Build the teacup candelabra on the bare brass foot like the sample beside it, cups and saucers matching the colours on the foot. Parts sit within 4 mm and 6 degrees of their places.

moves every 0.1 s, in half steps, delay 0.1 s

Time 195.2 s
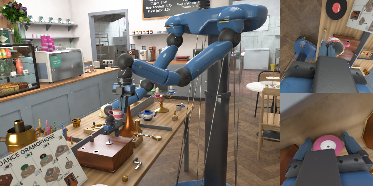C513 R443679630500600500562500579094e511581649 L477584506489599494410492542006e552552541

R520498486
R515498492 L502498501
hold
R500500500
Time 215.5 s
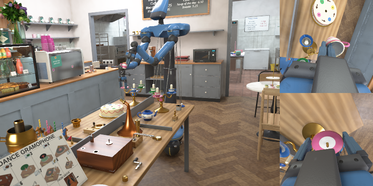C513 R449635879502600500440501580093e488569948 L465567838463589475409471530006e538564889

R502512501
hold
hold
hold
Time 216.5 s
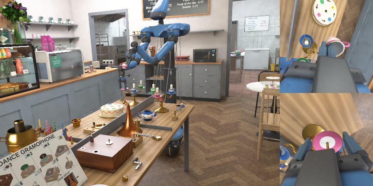C513 R447634877502600500440501580094e486566946 L465567838463589475409471530006e538564889

R492448501 L494516510503504497500
R491444511503502500500 L489534522505510491500
R483452528507508498500 L481558537506518487500
R472462544508514499500 L475576550509524484500
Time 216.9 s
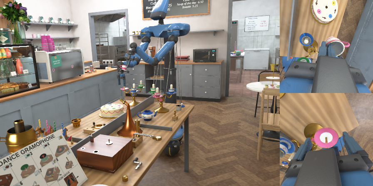C513 R444623880502600502442499581094e485566947 L462575843466592480410475536006e538565891

R465476562503520505500 L477590560511526481500
R465490576498522511500 L481596568511528478500
R476508591494522513500 L488598572513528479500
R488522601492520512500 L495594573513528479500
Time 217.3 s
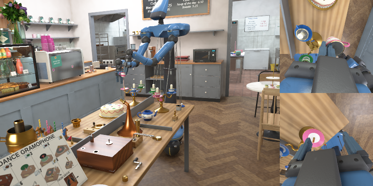C513 R437620895496600501455497589094e486576958 L458596857479598495416485553006e536566896

R501542605495516506500 L502586568513526482500
R513554604497510500500 L504576562512522484500
R519562596500504494500 L506558548509516487500
R521562582501500490500 L503536530507512492500
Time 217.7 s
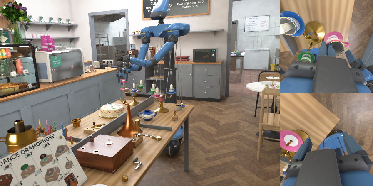C513 R439631918495600499463499593094e495589977 L458613870492600506425490565006e535567900

R518550561504498490500 L502516513
R513532540 L502504504
R507514519503500497500
R503504505
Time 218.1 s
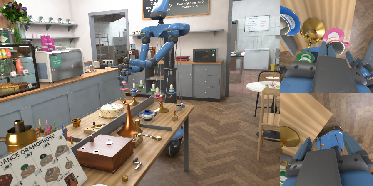C513 R442639928500600500462500593094e498592983 L458615872493599507426490567006e535567900

hold
hold
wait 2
L500498500
hold
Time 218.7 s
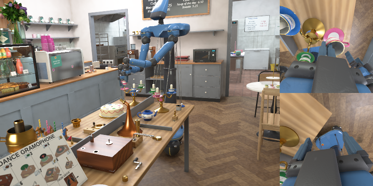C513 R442639928500600501462499593094e498592983 L458615872493599507426490567006e535567900

hold
L494502513500502500500
L489504525
L489508528500502500500
L490514523
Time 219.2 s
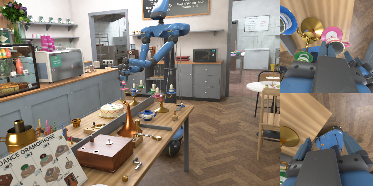C513 R442639928500600501462499593094e498592983 L456616876493599507427490568006e534567902

L495520514500502500500
L499522504
L503518500
L501512498
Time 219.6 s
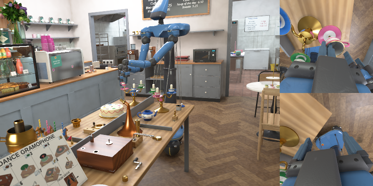C513 R442639928500600501462499593094e498592983 L456621878493600507428490568006e534568903

L500510500
L502508501
L502506501
hold
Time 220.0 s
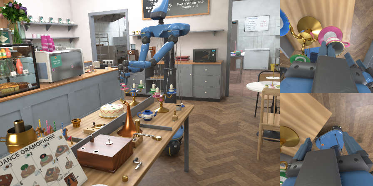C513 R442639928500600501462499593094e498592983 L456623878493600507428490568006e534568903

hold
hold
L500512500
L500526500
L502530501
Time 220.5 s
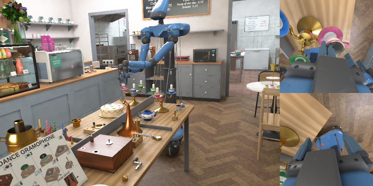C513 R442639928500600501462499593094e498592983 L456625877493599507428490568006e534568903

L502528501499500502510
L501516498
hold
L502500501
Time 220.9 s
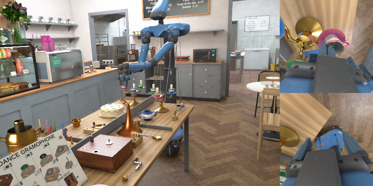C513 R442639928500600501462499593094e498592983 L456630877493599507428490568006e534568903

hold
L500500500
hold
hold
hold
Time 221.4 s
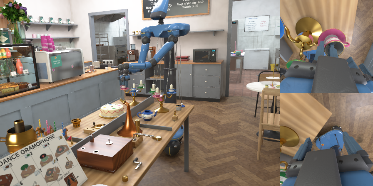C513 R442639928500600501462499593094e498592983 L456630877493599507428490568016e534568903

L500486500
L500470500
L502456501
L503448500500500500532
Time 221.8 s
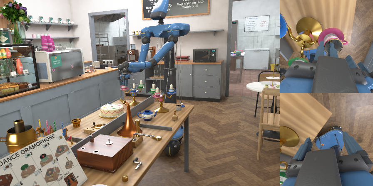C513 R442639928500600501462499593094e498592983 L456624877493599507428490568016e534569903

L512452495496500502500
L527460487490498505500
L548474478485498508500
L566482470481496510500
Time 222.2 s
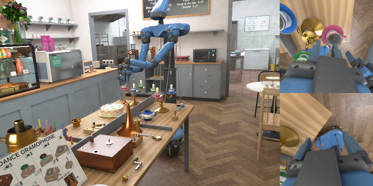C513 R442639928500600501462499593094e498592983 L462615875489599500427492568048e540575905

L590488461481494510500
L608492456484494510500
L615500454486492509500
L615506454488492508500
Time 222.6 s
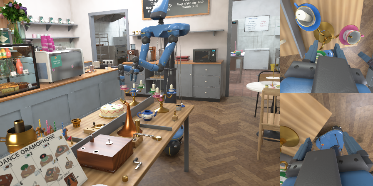C513 R442639928500600501462499593094e498592983 L483613866481597487425494565048e559588909

L616512455490492505500
L615520457493492505500
L612528457495490503500
L610536456494490500500
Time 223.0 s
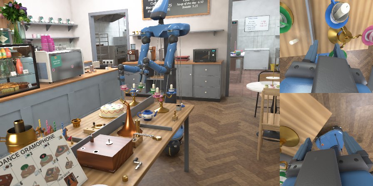C513 R442639928500600501462500593094e498592983 L509617856478595480421495561048e578595914

L608542456494488500500
L605550456494488500500
L601560458496488499500
L592566461494486498500
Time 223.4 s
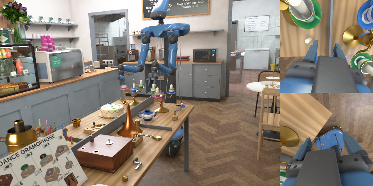C513 R442639928500600501462500593094e498592983 L532628847480595475416496554048e591597921

L579564468494486498500
L563562473495490496500
L544566480497494497500
L529570488497496497500
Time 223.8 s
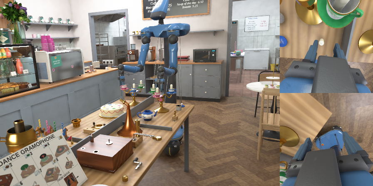C513 R442639928500600501462499593094e498592983 L546642841483594471412499547048e596598927

L512560495
L503544500
L502524501
hold
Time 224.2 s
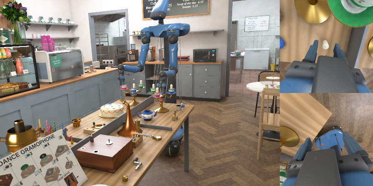C513 R442639928500600501462499593094e498592983 L548653841484594470412500547048e596598928

hold
hold
L499512502
L499528502
L500538503
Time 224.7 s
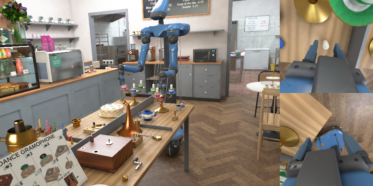C513 R442639928500600501462499593094e498592983 L548655841484594470412500547048e596598928

L500540503
L500540500
L500534500
L500520500
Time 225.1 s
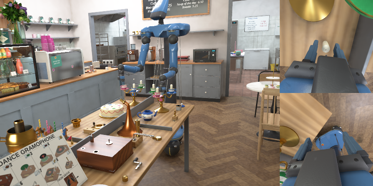C513 R442639928500600501462499593094e498592983 L547663841484594470412500547048e596598928

hold
hold
L502500501500500500470
L502500501
hold
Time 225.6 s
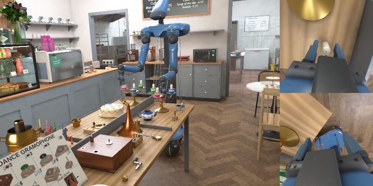C513 R442639928500600501462499593094e498592983 L548665841484594470412500547048e596598928

hold
hold
hold
hold
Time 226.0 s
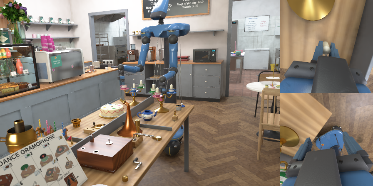C513 R442639928500600501462499593094e498592983 L548665841484594470412500547022e596598928

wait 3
L500482500
L500466500
L500460500
L500458500
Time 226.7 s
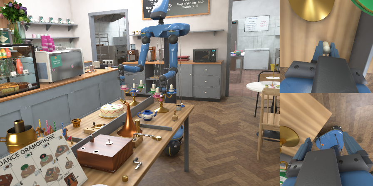C513 R442639928500600501462499593094e498592983 L548661841484594470412500547022e596598928

L496442502
L488424505
L471420512499508502500
L450424520496520502500
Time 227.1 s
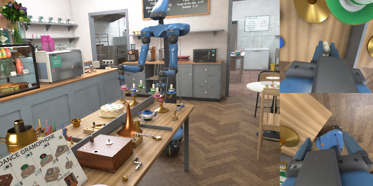C513 R442639928500600501462499593094e498592983 L546647842484594469412500547022e596598928

L432426529494528500500
L420424537493530502500
L414418541492532503500
L411414544492532503500
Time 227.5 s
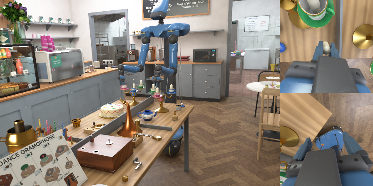C513 R442639928500600501462499593094e498592983 L530630849477592469423503564022e593598925

L414410544492530503500
L415408543492530503500
L413406536490530505500
L413406527492526506500
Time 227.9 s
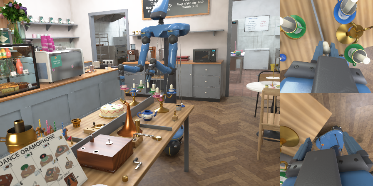C513 R442639928500600501462499593094e498592983 L511610858468589469440506580022e583596919

L412414513493522505500
L406426501495520503500
L405446494499516502500
L403466492501512498500
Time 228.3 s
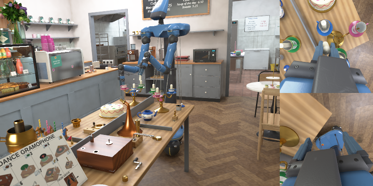C513 R442639928500600501462499593094e498592983 L491592860460587470454509588022e565590909

L401490504504510495500
L401508520507510495500
L405524542509512492500
L411536560511512491500
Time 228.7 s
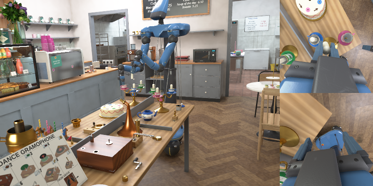C513 R442639928500600501462499593094e498592983 L469591862462589477461507592022e550582906

L421544572511512491500
L436544577509512489500
L453536563508510491500
L472526542507508495500
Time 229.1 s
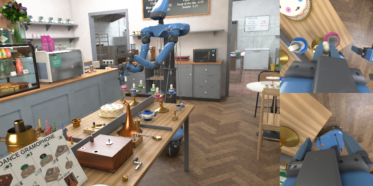C513 R442639928500600501462499593094e498592983 L453600877468594487470503595022e541576909

L487512521
hold
hold
hold
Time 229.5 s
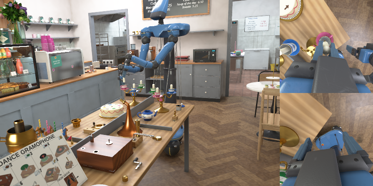C513 R442639928500600501462499593094e498592983 L450603881468594490473501596022e540576910

L500518500
L500534500
L500536500497500500500
L500532500
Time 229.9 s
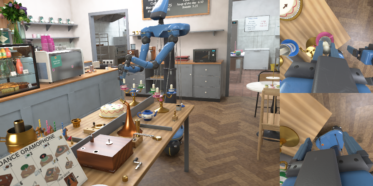C513 R442639928500600501462499593094e498592983 L450607881469594490473501596022e541577911

L502528501
L502524501
L500520500
L500516500
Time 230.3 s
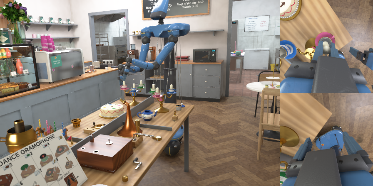C513 R442639928500600501462499593094e498592983 L450614881469594489473502596022e542578911

L501512498
L503510500
hold
hold
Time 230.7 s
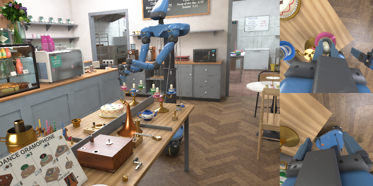C513 R442639928500600501462499593094e498592983 L450616881468594489473502596022e543579911

hold
L500510500
L500522500
L503528500
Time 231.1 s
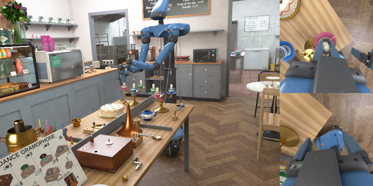C513 R442639928500600501462499593094e498592983 L450618881468594489473502596022e543579911

L503524500500500500516
L501514498
hold
hold
